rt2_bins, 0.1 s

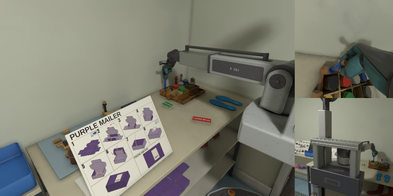R 850 -180 139, 1 1 -100, 86 -51 1, 18, tips 15 30 122, 24 64 123, 6 63 123, -8 28 64, -17 31 57. Base. Camera -63 849 675, 65 -60 -46, -68 -73 -2

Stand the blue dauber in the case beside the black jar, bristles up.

0 128 128 128 129 128 128 245 128 128 128 128 128 128 128 128 128 128 128 128 128 128 128 128 128 128
